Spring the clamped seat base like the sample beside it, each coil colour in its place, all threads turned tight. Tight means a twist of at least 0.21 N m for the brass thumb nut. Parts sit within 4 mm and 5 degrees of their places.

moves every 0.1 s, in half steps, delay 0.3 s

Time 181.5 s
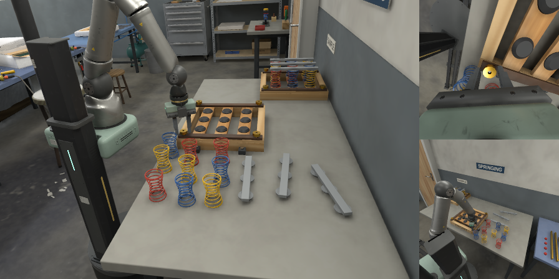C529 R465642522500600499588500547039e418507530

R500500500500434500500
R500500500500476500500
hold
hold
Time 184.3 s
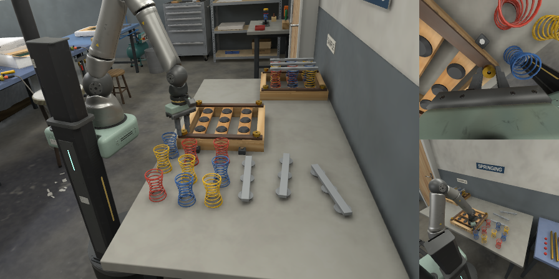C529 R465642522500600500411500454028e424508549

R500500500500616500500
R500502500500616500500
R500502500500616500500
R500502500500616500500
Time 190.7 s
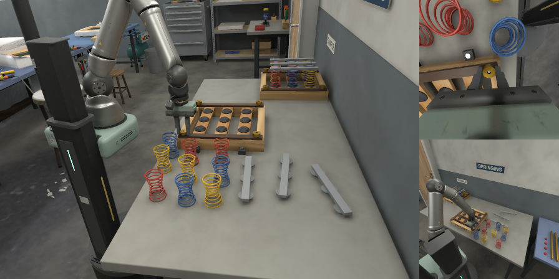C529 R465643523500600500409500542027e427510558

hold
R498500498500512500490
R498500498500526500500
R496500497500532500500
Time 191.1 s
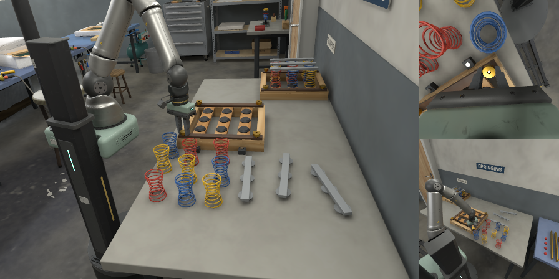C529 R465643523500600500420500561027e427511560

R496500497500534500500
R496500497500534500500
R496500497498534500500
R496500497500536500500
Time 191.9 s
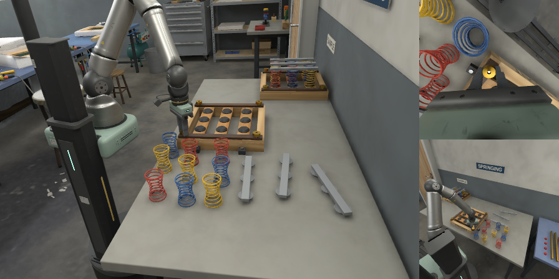C529 R465643522501600500454500589028e429512565

hold
hold
hold
hold
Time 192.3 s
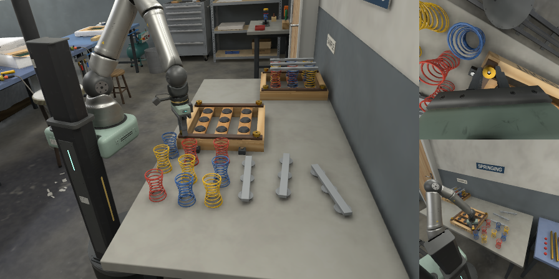C529 R465643522501600500458501591028e429512565

R500500500500512500500
R500500500500524500500
R500500500500520500500
hold
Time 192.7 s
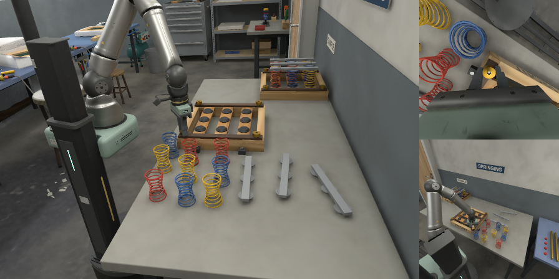C529 R465643522501600500460500592028e429513565

hold
R500500500500514500500
R500500500500524500500
R500500500500520500500
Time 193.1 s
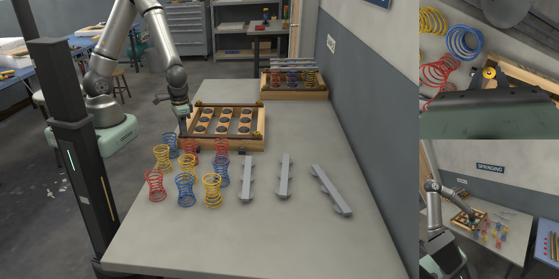C529 R465643522501600500467500594029e429513566

hold
hold
R500500500500500500517
hold
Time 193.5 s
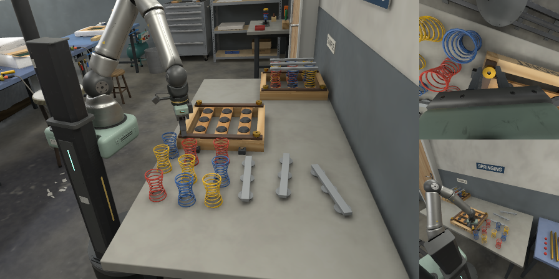C529 R465643522501600500479500598029e430514567

hold
hold
R500498500
R501486496500498500500
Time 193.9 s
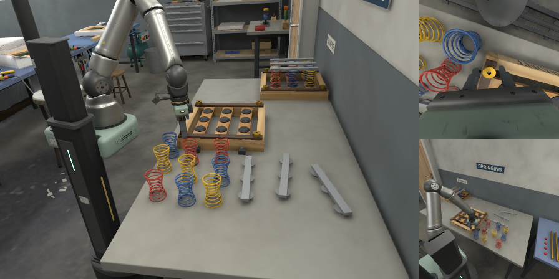C529 R465643522501600500479500598046e430514567

R501472490500494500500
R504452470500482500500
R508442447500466500500
R511454419500450500500
R515476397500442502527
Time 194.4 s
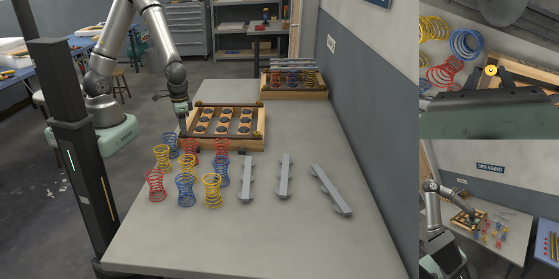C529 R465637519501600500472500596046e426511566

R516492385500438502500
R515498383500436500500
R515500383500436500500
R514502387498438500500
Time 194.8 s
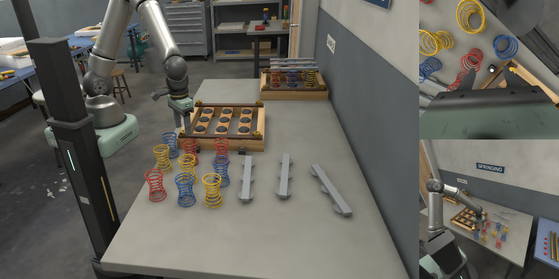C529 R468630498500600500436500576073e429511553

R512512401498440500500
R509522421500444500500
R508524447500458500500
R504518468500472500500
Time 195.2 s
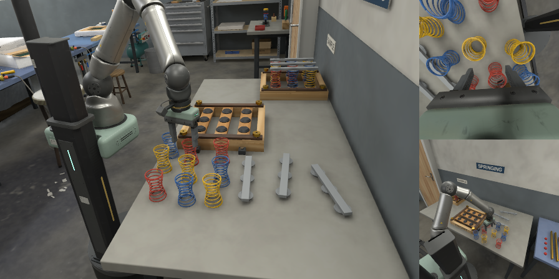C529 R471631474500600500408500539073e438516537

R502508486
hold
R500500500498500498500
hold
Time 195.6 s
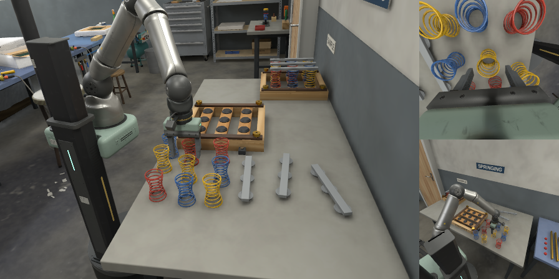C529 R472635466499600500401499517073e441520529

R500500500500500500500
hold
hold
R500504500
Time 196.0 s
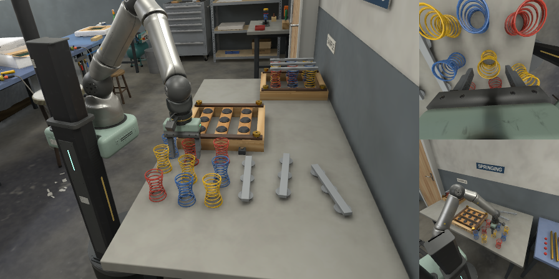C529 R472635466500600500401500516073e441520529

R502510500
R502512500502500500500
R502512500
R500510500
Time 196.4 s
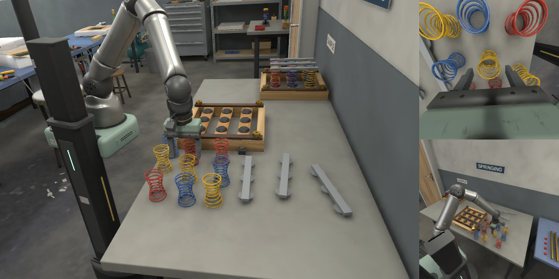C529 R472636466500600500401500516073e441520529

R500510500
R500510500
R500512500
R500512500
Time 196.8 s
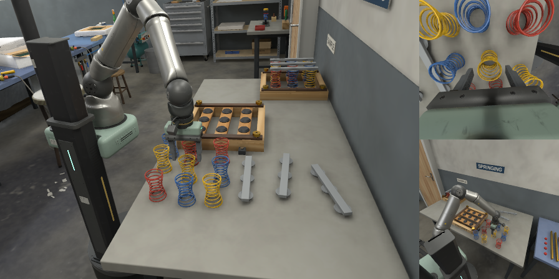C529 R473638466500600501401500516073e443521528

R500510500
R500510502
R500510502
R500506500
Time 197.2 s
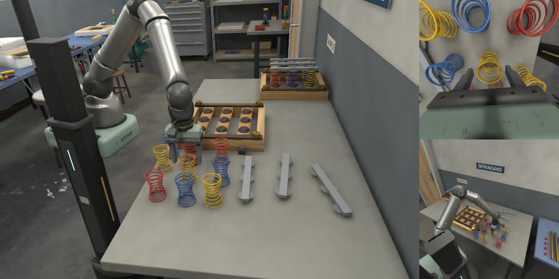C529 R473641466500600501401500516073e444522527

hold
hold
R500500500500500500460
R500500500500500500460
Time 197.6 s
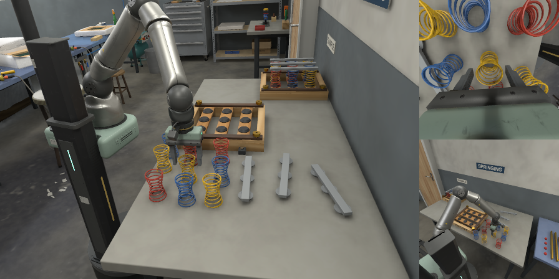C529 R473642466500600501401500516073e444523527

R500500500500500500460
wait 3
R500500500500500500490
R500500500500500500490
R500500500500500500490
hold
hold
R500486500
R500468500
R502442502
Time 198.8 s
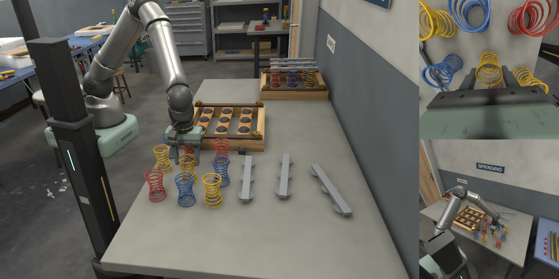C529 R473642466500600501401500516057e444523527

R507418511
R516404531
R529408553
R544428577
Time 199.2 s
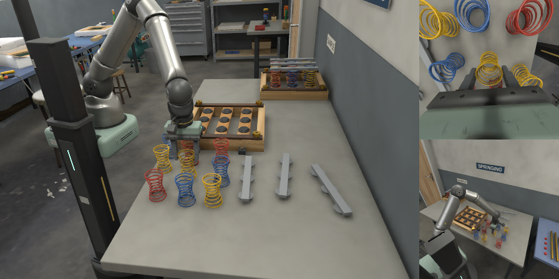C529 R473633466500600501401500516057e439518531

R552450592
R556476601
R558494605
R558500605
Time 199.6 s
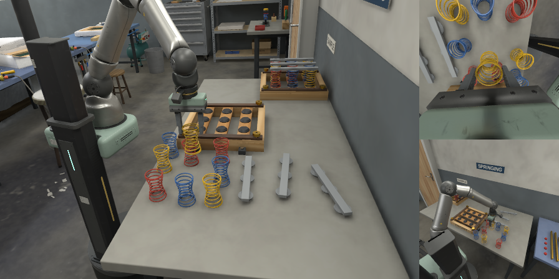C529 R480615480500600500401500516057e430511542

R556500605
R558500605
R558500603
R556500603
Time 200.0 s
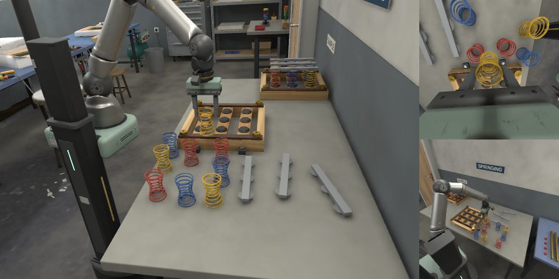C529 R493613502500600500401500516057e430511552

R558500605
R558500605
R556500603
R556500603
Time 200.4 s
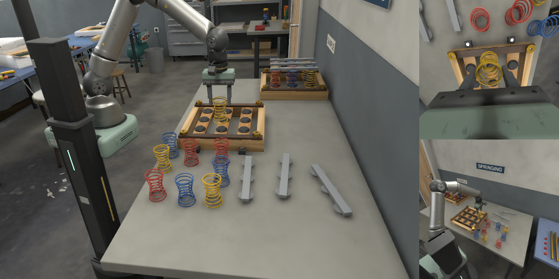C529 R507613528500600500401500516057e433515562

R558504603
R558520603
R554536601
R548546586
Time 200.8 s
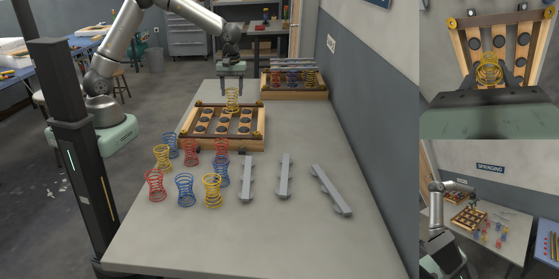C529 R518613548500600500401500517057e439521571

R539548570
R526536546
R514522528
R506508513
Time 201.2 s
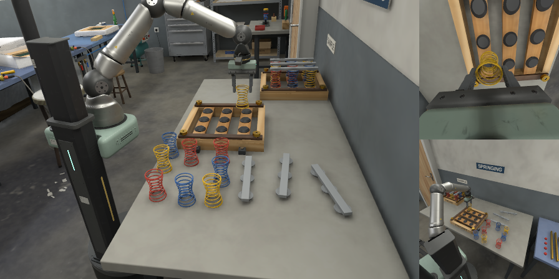C529 R529621569499600500401499516057e447532579

hold
hold
hold
hold
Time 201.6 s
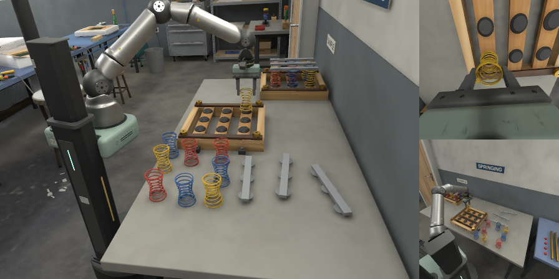C529 R532626574500600501401500516057e448534581

R500504498
R502510498
R502516498
R500518498
R500514498
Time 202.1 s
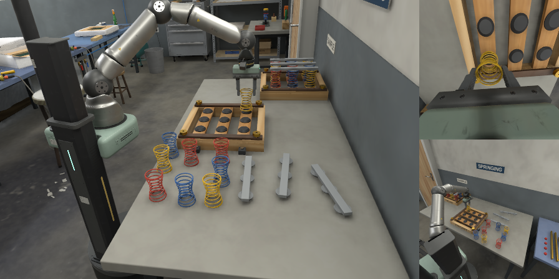C529 R533627574500600501401500516057e449535581

R500508500
hold
hold
R500502500500498500513
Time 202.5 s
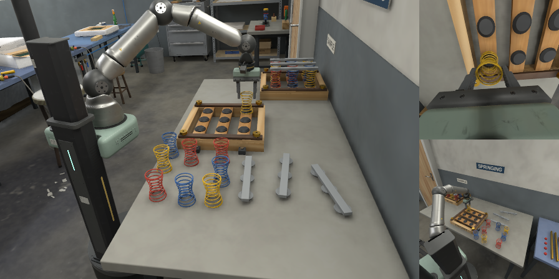C529 R533630574500600501401500516057e450536581

hold
hold
hold
R500492500
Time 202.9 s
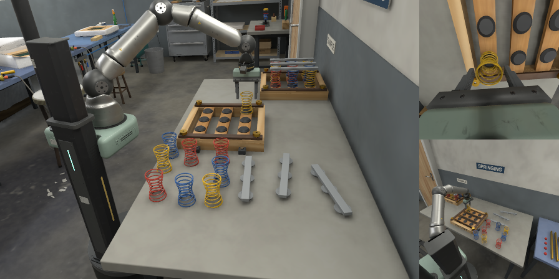C529 R533630574500600501401500516070e450536581

R500480500
R493466495500498500500
R480454483500492502500
R460456466500484500500
R438476451500476500500
